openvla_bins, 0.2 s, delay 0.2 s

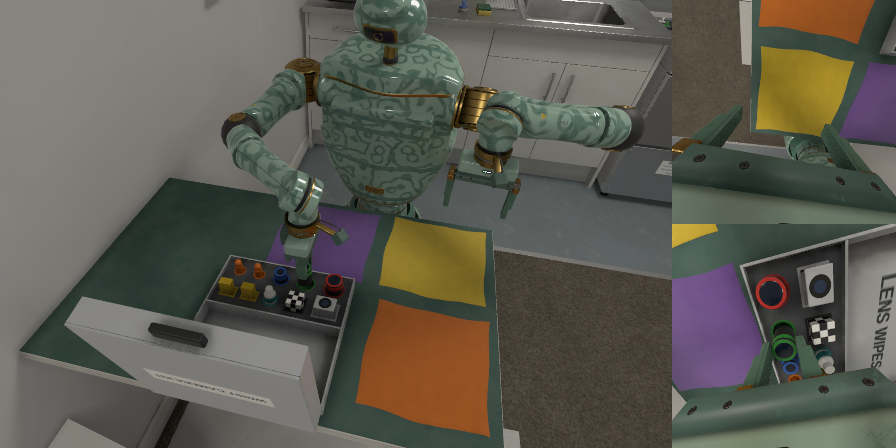R -69 95 927, -1 72 69, -22 67 -71, 33. L 301 -39 907, -1 73 68, -95 -23 23, 110. Base. Camera 798, 1 -73 -69

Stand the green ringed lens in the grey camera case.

129 130 130 128 128 128 0 128 128 128 128 128 128 255 128 128 128
